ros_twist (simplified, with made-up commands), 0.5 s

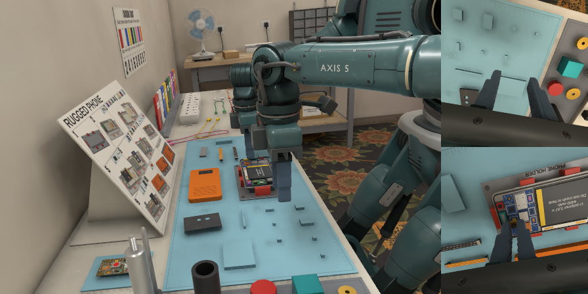R 420 -61 55, -1 0 -100, 0 100 0, 9. L 401 284 124, 0 0 -100, 0 100 0, 40. Base. Camera 497 817 408, 0 -94 -35, -100 3 -9

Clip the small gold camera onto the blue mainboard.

right_twist: {linear: {x: 0.000, y: 0.002, z: -0.011}, angular: {x: 0.00, y: 0.00, z: 0.00}}
right_gripper: {position: 0.007}
left_twist: {linear: {x: 0.000, y: 0.000, z: 0.000}, angular: {x: 0.00, y: 0.00, z: 0.00}}
left_gripper: {position: 0.040}
cmd_vel: {linear: {x: 0.000, y: 0.000}, angular: {z: 0.000}}
